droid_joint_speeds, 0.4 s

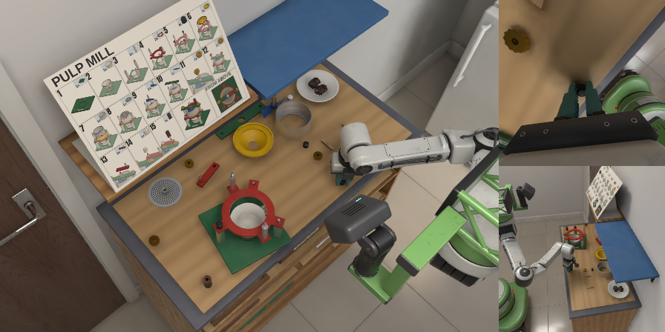R joints 77 79 -107 129 71 -85 -79, 715 -139 31, 0 0 -100, -73 -69 1, 18. Torso joints 401. Base. Camera 341 601 1359, 39 -36 -85, -68 -74 0

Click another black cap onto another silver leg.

[-0.30, 0.06, 0.18, 0.21, 0.16, -0.15, 0.45, 1.00, 0.001, 0.000, 0.000, 0.000]
